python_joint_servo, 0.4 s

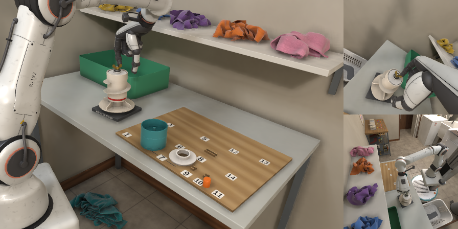R joints -21 17 80 11 90 -109, 543 334 217, 0 1 -100, -11 99 1, 50, tips 21 20 176, 21 120 178, 9 62 106, -14 57 94, -31 56 85. Torso joints 373. Base. Camera 19 -666 572, 54 71 -44, 82 -57 8
arm.servo_j([-0.369, 0.304, 1.391, 0.190, 1.568, -1.900])
arm.gripper.move(0.050)
arm.move_thumb(0.021, 0.020, 0.176)
arm.move_index(0.021, 0.120, 0.178)
arm.move_middle(0.009, 0.062, 0.106)
arm.move_ring(-0.014, 0.057, 0.094)
arm.move_little(-0.031, 0.056, 0.085)
torso.move(0.373)
base.move(0.000, 0.000, 0.000)

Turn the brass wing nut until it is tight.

arm.servo_j([-0.346, 0.240, 1.477, 0.194, 1.572, -1.947])
arm.gripper.move(0.046)
arm.move_index(0.021, 0.111, 0.178)
arm.move_little(-0.030, 0.056, 0.085)
